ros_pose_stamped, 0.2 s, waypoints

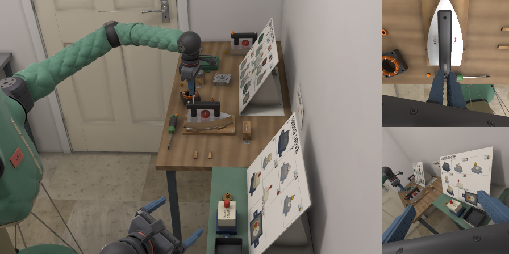R 709 -487 317, 61 76 -22, 71 -65 -27, 110. L 759 307 173, 0 1 -100, -34 -94 0, 8. Base. Camera 757 -1247 1151, -1 80 -60, 100 -3 -5
right_pose: {position: {x: 0.7093, y: -0.4870, z: 0.3174}, orientation: {x: -0.745, y: -0.237, z: -0.518, w: 0.347}}
right_gripper: {position: 0.1100}
left_pose: {position: {x: 0.7588, y: 0.3074, z: 0.1730}, orientation: {x: -0.985, y: 0.172, z: 0.001, w: 0.002}}
left_gripper: {position: 0.0078}
base: {forward: 0.0000, left: 0.0000, turn_left: 0.000}

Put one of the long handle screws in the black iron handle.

right_pose: {position: {x: 0.7093, y: -0.4869, z: 0.3174}, orientation: {x: -0.745, y: -0.238, z: -0.518, w: 0.346}}
left_pose: {position: {x: 0.7584, y: 0.3082, z: 0.1668}, orientation: {x: -0.985, y: 0.172, z: 0.001, w: 0.002}}
left_gripper: {position: 0.0001}
